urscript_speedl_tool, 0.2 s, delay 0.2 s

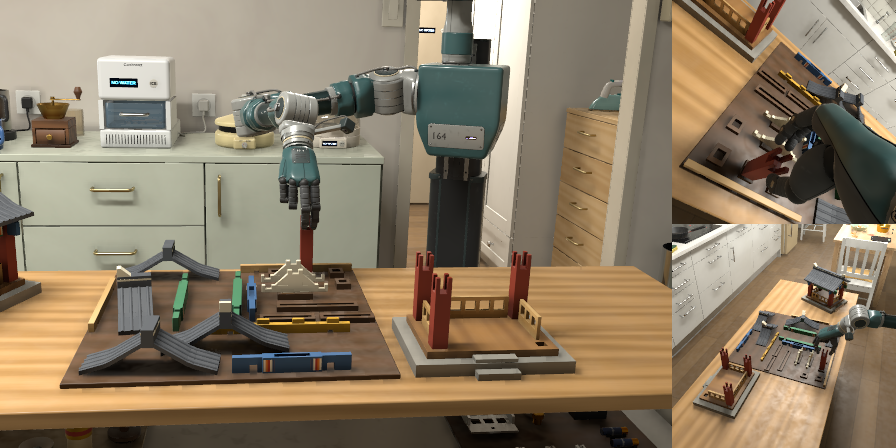R -45 353 1398, 1 100 1, 13 1 -99, 37, tips 14 21 125, 24 72 126, 6 72 126, -10 40 66, -21 39 60. Base. Camera 480, 1 25 97, 100 -3 0

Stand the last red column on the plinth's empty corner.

speedl(in_tool([0.000, -0.001, 0.042, 0.00, 0.00, 0.00]), a=5)
rq_move(158)
set_thumb([0.000, 0.000, 0.000])
set_index([0.000, 0.000, 0.000])
set_middle([0.000, 0.000, 0.000])
set_ring([0.000, 0.000, 0.000])
set_little([0.000, 0.000, 0.000])
set_base([0.000, 0.000, 0.00])
